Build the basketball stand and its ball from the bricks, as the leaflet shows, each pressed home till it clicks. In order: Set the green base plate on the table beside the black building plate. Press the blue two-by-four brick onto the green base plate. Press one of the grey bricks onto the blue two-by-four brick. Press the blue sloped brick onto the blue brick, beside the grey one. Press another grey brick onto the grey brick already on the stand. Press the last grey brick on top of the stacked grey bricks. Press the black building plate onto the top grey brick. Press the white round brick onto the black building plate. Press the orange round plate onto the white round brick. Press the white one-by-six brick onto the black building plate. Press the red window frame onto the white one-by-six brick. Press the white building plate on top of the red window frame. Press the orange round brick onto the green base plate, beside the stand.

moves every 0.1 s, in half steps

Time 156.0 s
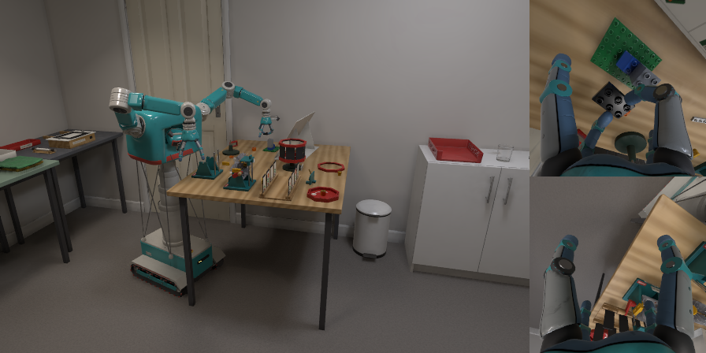C520 R413621655500600500553500585126t500427623i572500623m500572623r428500623e341555647 L502648877500600500586500449027t500521611i580500620m500481611r417500619e435573893

L536522452500474500500
L517530478500482500500i497500502r502500501
L504516493
L498502499
Li499500500r502500501
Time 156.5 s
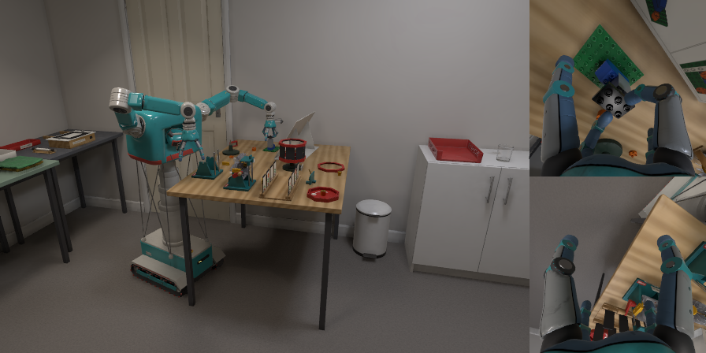C520 R412621655500600500553500585126t500427623i572500623m500572623r428500623e341555647 L508653870500600500592500461027t500521611i577500622m500481611r420500620e441578890

Li501500499r502500501
L500500500
L500504500i499500500r502500501
L501506503500502500500
L499504502
L500502500
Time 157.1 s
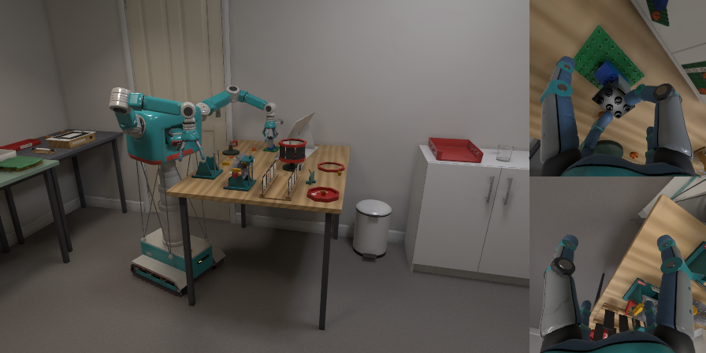C520 R413621655500600500553500585126t500427623i572500623m500572623r428500623e341555647 L508654870500600500592500460027t500521611i575500622m500481611r422500621e442579890

L500504500
hold
L497500501
hold
L500500500
L499500502
hold
L498500503
hold
L496500502
L497500501
